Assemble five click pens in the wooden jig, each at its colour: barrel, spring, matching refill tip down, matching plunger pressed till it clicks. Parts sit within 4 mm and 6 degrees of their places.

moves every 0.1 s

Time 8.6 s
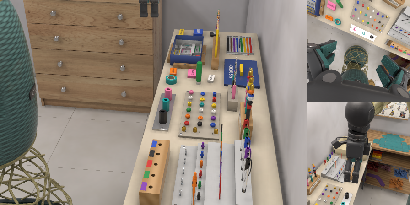C531 R497601547500600500497500400112e439518446

hold
R504502490500503500500
R510506475500507500500
R514509461500510500500e495503476
R517510454500512500500e494505471
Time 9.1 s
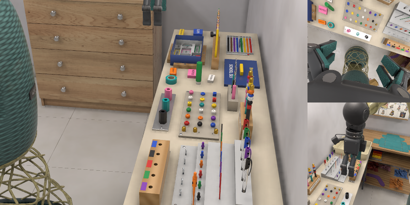C531 R502604535500600500486500401112e437518440

R518511452500512500500e494506471
R518511452500510500500e494507472
R519511452500509499500e494507473
R519511452499509499500e494508474
R518511452499509500500e495509475
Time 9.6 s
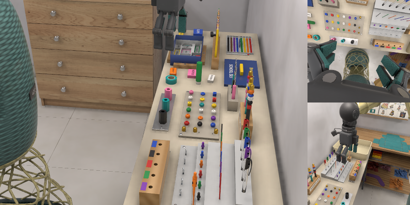C531 R512611508500600501468501405112e434522424

R518511452499509500500e496509475
R519511452499508500500e496509476
R519511452499508500500e496510477
R518511454499507500500e496511478
R518511454499507499500e496511479
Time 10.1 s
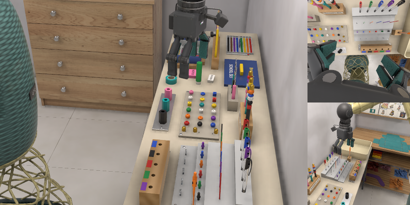C531 R521617485499600500455500411112e432528410

R516509460500506499500
R512507469500504500500
R507504481499503500500
R503501493
R501499500
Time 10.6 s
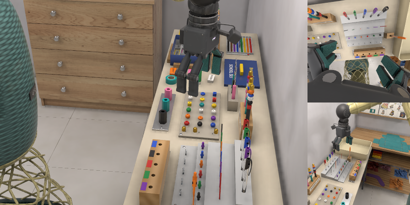C531 R527620470500600500448500414112e431532404

R500499501
R500500500500500500460
R511500499500500500460
R528499496500500500460e519507506
R543502494e528511510
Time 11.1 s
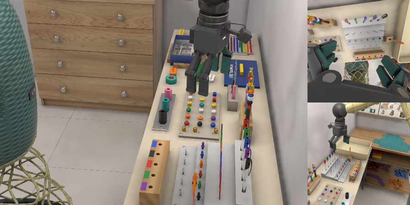C531 R535620469499600500449500414111e435533406

R550507492e533514513
R549514492500500499460e534516513
R545524493500500499460e534519512
R536536494500500499460e531520509
R526546496499500499467e526521505
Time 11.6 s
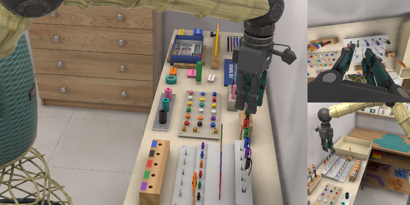C531 R558633465499600500448500414021e453542412

R514548498e520519501
R506546499
R501537500
R500526501
R499514501
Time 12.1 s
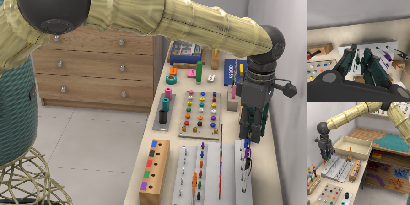C531 R560653465499600500448499414022e462550413

R499506500
hold
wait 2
R500499500
R500499499500500500478
hold
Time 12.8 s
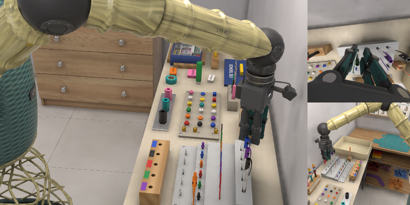C531 R560653464500600500448499414010e462550413

R500500500
hold
R500497500
R500484500e495497497
R500467501e490492497
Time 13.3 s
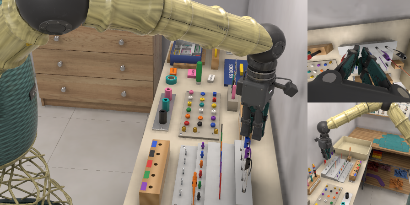C531 R561649464500600500448500414009e461550413

R499455501
R498451501500499500500
R492452498500497500500e482485497
R483457495500495500500e478486489
R469470490500493500500e471488480
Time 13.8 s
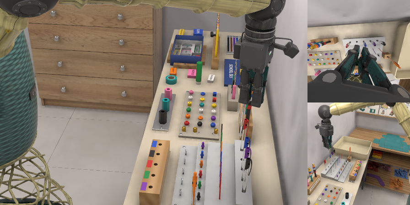C531 R555624463500600500453500412009e452542411

R458484488500492500500e465490474
R452494487500492500500e462494470
R451498486500492501500e462497469
R450502486500492501500e463501468
R450504486499492501500e463504468
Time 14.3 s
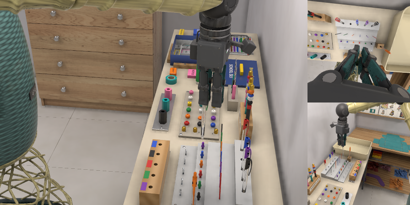C531 R530622455501600500467501406009e431539394

R451507486499492501500
R452511486500492501500
R454517487500492501500e467514469
R458523488500492500500e473518471
R471529491500493501500e485517478
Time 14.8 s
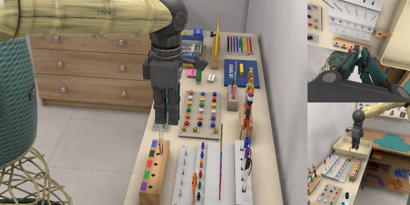C531 R506631448502600500482501402009e413545378

R483532496500494501500e497514487
R493528499e504509494
R498520500e505505498
R500509500e503502499
Re501501500
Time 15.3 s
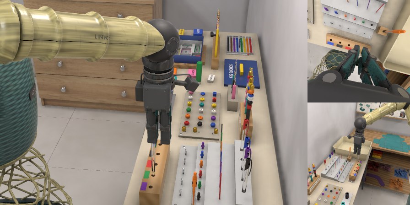C531 R503642447501600500485500401009e413549374

hold
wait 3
R499504501
R499509501
R500511500
R500511500
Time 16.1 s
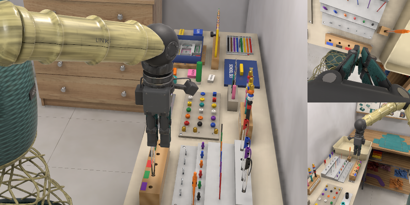C531 R503644448501600500485500401009e414550374

hold
R500502501
hold
hold
R500504499500507500500e501500500
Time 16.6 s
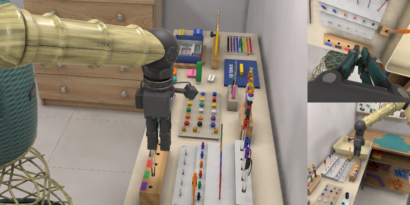C531 R503646448501600500485500401009e415550374

R499509498500514500500e501498502
R499512498500517500500e502496504
R499511498500517500500e502495505
R499510498500518500500e501494505
R499508498499516500500e501495505
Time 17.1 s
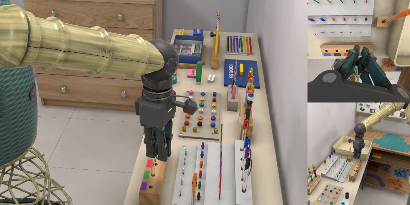C531 R502653446501600500454501411009e416548376

R499505499499510500500e501497504
R499502500499503500513e501498502
R499501500500500500500e500498501
R500501500500500500500e501499501
Re501500501
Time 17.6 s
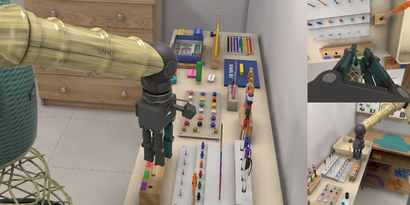C531 R502654446501600500449500414022e416547377

hold
hold
hold
hold
hold
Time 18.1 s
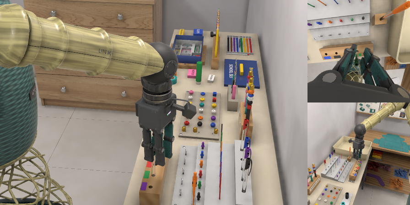C531 R502653446501600500449500414022e416547377

R502483500
R507468499e492494502
R522465497e502494506
R537473493e516496511
R548483491e525498513
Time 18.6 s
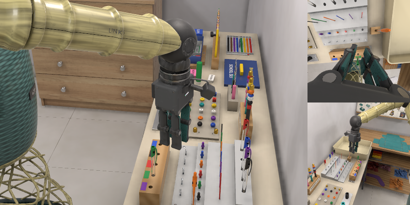C531 R514640444501600500449500414022e417545380

R550489490e530501514
R550493490500500500500e532503515
R551496490e534506516
R552499490e535508517
R551502490e535509517
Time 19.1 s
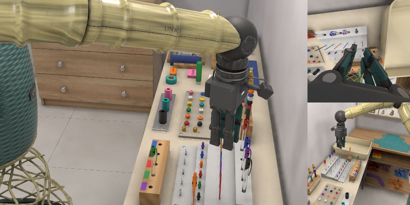C531 R541637438500600500449500414022e434547388

R549508490e535512516
R544515492500500499500e534514514
R527526495e524514507
R509534498e514512500
R499531499e507510497
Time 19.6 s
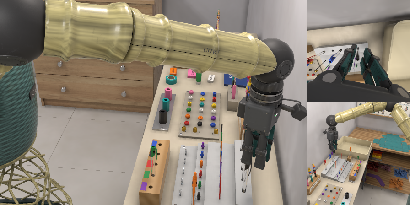C531 R556647435499600500449500414022e449554394

R499522500e504507498
R500510501
hold
hold
hold
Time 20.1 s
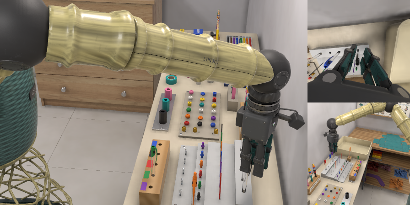C531 R556653435500600500449500414022e450556393

R500501500
R499501500500500500478
R499500500
hold
hold
